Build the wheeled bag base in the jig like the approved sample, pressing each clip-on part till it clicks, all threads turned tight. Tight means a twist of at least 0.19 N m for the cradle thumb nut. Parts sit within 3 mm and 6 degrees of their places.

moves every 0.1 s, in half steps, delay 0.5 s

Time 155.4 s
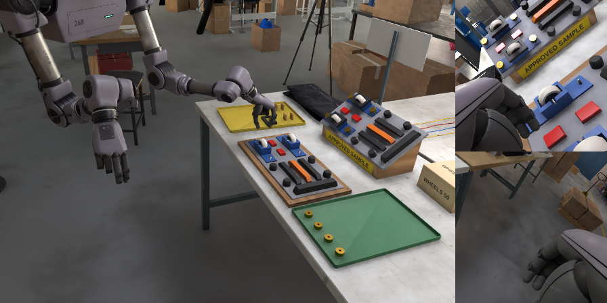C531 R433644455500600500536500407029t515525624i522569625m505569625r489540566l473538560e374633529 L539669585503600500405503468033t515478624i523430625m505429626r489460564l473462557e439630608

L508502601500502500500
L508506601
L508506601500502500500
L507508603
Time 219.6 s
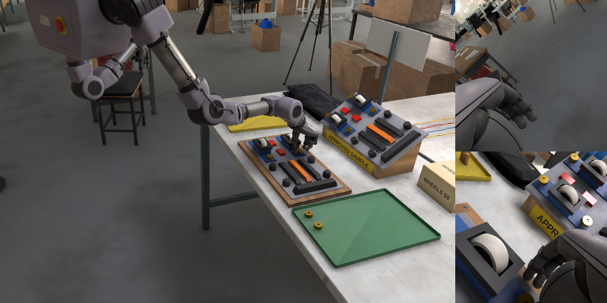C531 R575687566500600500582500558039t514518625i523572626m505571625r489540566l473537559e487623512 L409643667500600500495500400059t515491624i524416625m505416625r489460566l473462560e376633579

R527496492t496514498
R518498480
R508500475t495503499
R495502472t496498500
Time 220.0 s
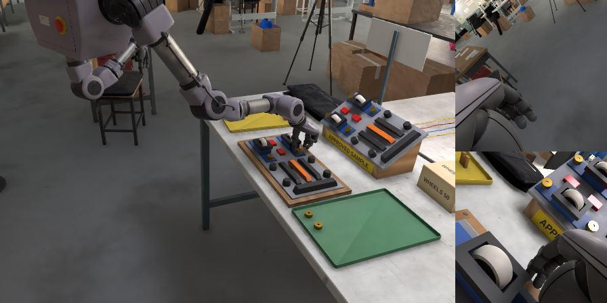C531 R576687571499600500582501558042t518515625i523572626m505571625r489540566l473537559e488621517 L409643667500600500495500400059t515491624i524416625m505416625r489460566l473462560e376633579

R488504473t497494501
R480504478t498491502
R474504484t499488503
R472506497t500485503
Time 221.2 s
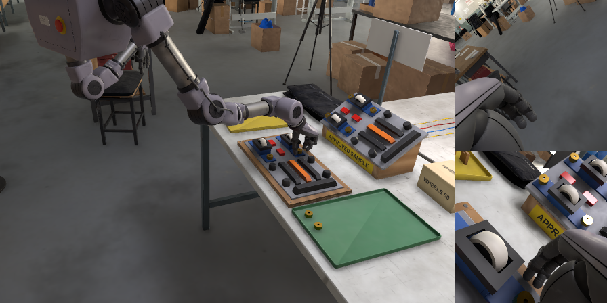C531 R575687566500600500582500558040t514516625i523572626m505571625r489540566l473537559e487623512 L409643667500600500495500400059t515491624i524416625m505416625r489460566l473462560e376633579

R526496494t497515499
R522496480t495515498
R513498471t493511498
R503500466t491505499
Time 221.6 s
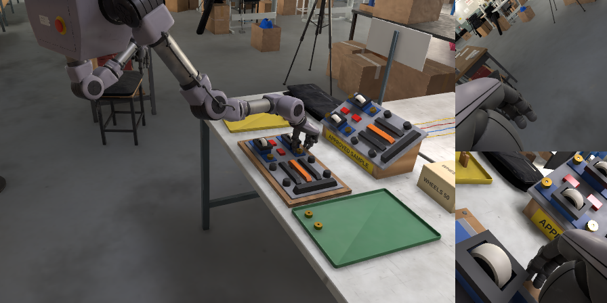C531 R577687571499600500582501558046t517511625i523572626m505571625r489540566l473537559e488621517 L409643667500600500495500400059t515491624i524416625m505416625r489460566l473462560e376633579

R489504469t493498500
R478506476t495494501
R472506484t497489502
R473506492t500486503
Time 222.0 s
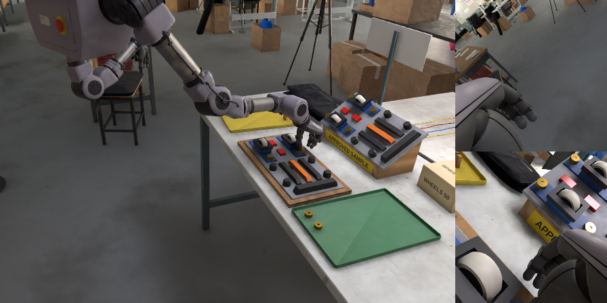C531 R580687570500600501582500557028t520528623i523572626m505571625r489540566l473537559e491619519 L409643668500600500495500400059t515491624i524416625m505416625r489460566l473462560e376633579

R474506504t502484503
R479506516t505486503
R490502525t506491502
R504500526t505497501
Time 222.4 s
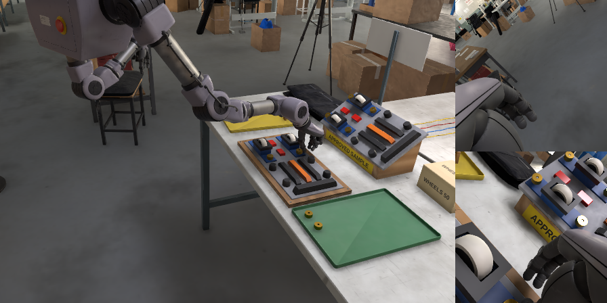C531 R579686565501600500582499558021t511535621i523572626m505571625r489540566l473537559e490621513 L410643667500600500495500400059t515491624i524416625m505416625r489460566l473462560e376633579

R512500525t504501500
R518498520t503505499
R523498514t503509499
R525496506t501512499
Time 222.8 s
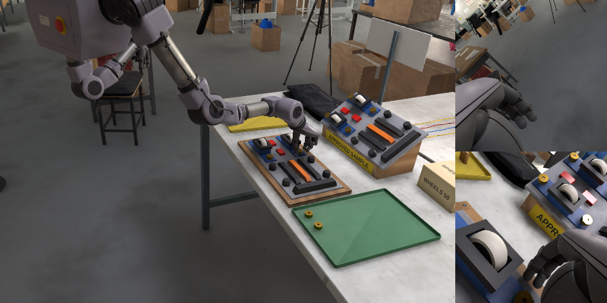C531 R575687566500600500582500558039t512518625i523572626m505571625r489540566l473537559e487623511 L409643667500600500495500400059t515491624i524416625m505416625r489460566l473462560e376633579

R526496494t498515499
R522496482t496516498
R514498473t494513498
R505498465t493509499
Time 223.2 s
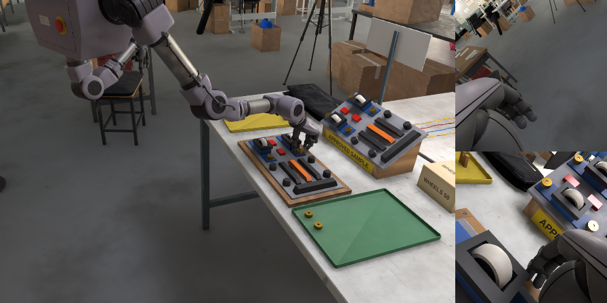C531 R577687571499600500582500558047t517510625i523572626m505571625r489540566l473537559e488621517 L409643667500600500495500400059t515491624i524416625m505416625r489460566l473462560e376633579

R493502465t491501500
R479506472t492495501
R472506480t493490502
R471506491t496485503
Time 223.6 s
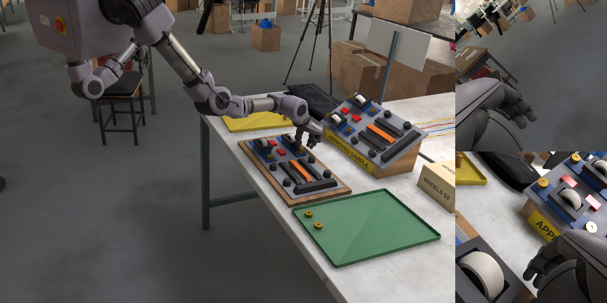C531 R580687571499600501582500557032t523525624i523572626m505571625r489540566l473537559e491619520 L409643668500600500495500400059t515491624i524416625m505416625r489460566l473462560e376633579

R472508503t500482504
R477508508t502481503
R483508508t505484502
Rt507491501
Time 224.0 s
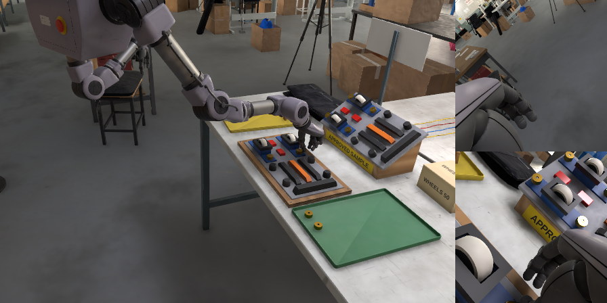C531 R579686565501600500582499558019t513537621i523572626m505571625r489540566l473537559e490621514 L410643668500600500495500400059t515491624i524416625m505416625r489460566l473462560e376633579

R502500500t504501500
Rt503506500
R501500506t501507500
R501500516t500505500
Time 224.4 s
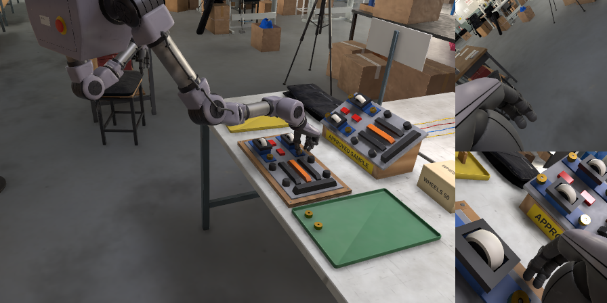C531 R575687565500600500582500558037t510519624i523572626m505571625r489540566l473537559e487623511 L409643667500600500495500400059t515491624i524416625m505416625r489460566l473462560e376633579

R506500524
R512500527t502507499
R520498524t503510499
R526496516t502513499
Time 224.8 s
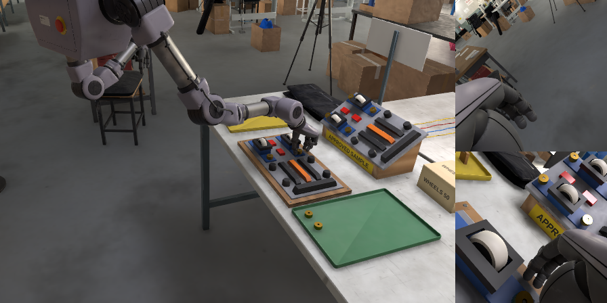C531 R575687565500600500582500558039t515518625i523572626m505571625r489540566l473537559e487623511 L409643667500600500495500400059t515491624i524416625m505416625r489460566l473462560e376633579

R529496505t500517498
R530496493t497517498
R522498480t496511498
R510498473t495505499
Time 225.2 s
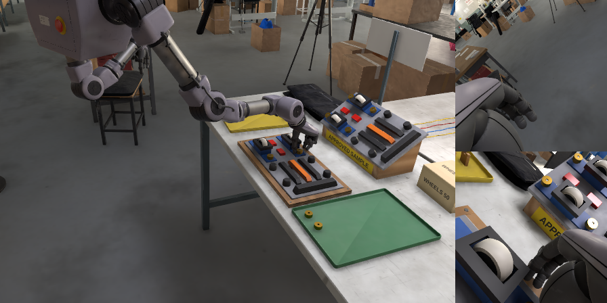C531 R576688569499600500582501558045t515512625i523572626m505571625r489540566l473537559e488622516 L409644667500600500495500400059t515491624i524416625m505416625r489460566l473462560e376633579

R495502472t497500500
R486502475t497496501
R480504478t498492502
R474504484t499489502
